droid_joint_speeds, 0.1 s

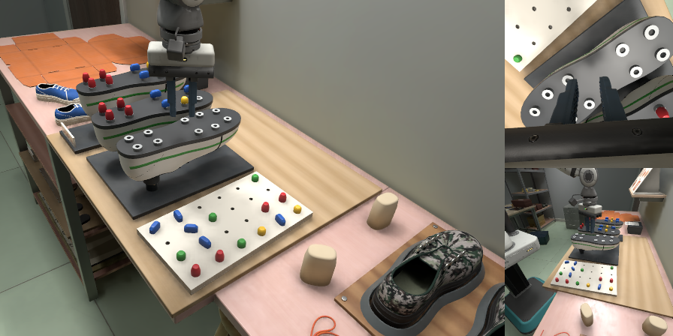R joints -27 29 88 0 63 -48, 570 262 204, 0 0 -100, -97 25 0, 24. Torso joints 465. Camera 407 -384 558, 36 72 -59, 92 -39 9

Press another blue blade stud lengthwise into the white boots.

[0.17, -0.09, 0.43, 0.00, -0.33, -0.88, 0.78, 0.000]
